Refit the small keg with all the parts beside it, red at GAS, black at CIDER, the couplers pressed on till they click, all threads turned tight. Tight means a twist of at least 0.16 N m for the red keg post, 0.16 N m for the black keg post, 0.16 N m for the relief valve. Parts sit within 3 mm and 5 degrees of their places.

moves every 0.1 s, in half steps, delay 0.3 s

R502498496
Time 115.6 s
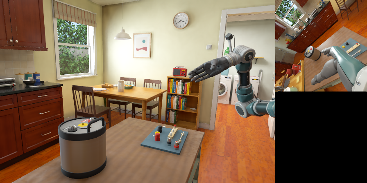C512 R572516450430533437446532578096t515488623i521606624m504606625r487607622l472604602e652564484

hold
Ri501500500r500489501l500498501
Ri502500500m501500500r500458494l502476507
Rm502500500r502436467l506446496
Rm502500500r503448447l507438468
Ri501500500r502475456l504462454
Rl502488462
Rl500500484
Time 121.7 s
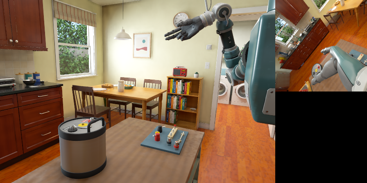C512 R540471464414533461472532590096t515488623i524605624m506606625r490540566l479539560e627519473

R499500494
R495502492496496500500
R490504489490492501500
R485508486486490500500
R481512481480486502500e500512496
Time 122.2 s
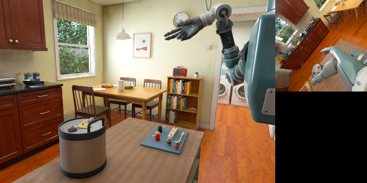C512 R540471464414533461472532590096t515488623i524605624m506606625r490540566l479539560e627519473

R479512477473484502500e500514496
R475514475466482502500e496516495
R472514473461478502500e496518495
R469514474454476502500e499520494
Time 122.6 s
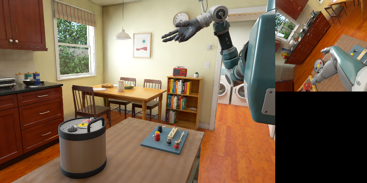C512 R537473461417528451465541584096t515488623i524605624m506606625r490540566l479539560e627520472

R470512477444478503500e500522493
R471508482437480503500e498526492
R470506488430480503500e501524491
R469504500421482502500e502526489
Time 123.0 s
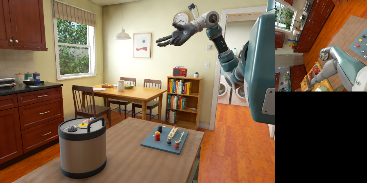C512 R531475456426509433452563561096t515488623i524605624m506606625r490540566l479539560e626523472

R469504516415488501500e500528488
R466508535408492500500e503528488
R462516557402496498500e504528486
R460532579397502495500e505528484
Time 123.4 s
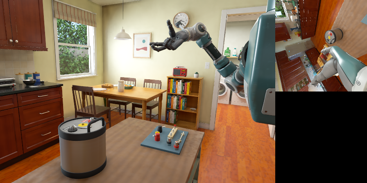C512 R524476454437469429445583513096t515488623i524605624m506606625r490540566l479539560e627527470

R460554598393508490500e508528484
R461582615389512485500e509530482
R466614627386518483500e510530480
R474652632383524479500e513528480
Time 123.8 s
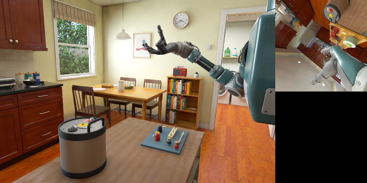C512 R516478468437430467447570453096t515488623i524605624m506606625r490540566l479539560e627533467

R488692629384528475500e514528478
R508726616384534470500e515526476
R529756593385538466500e516524475
R551770565387540465500e515522476
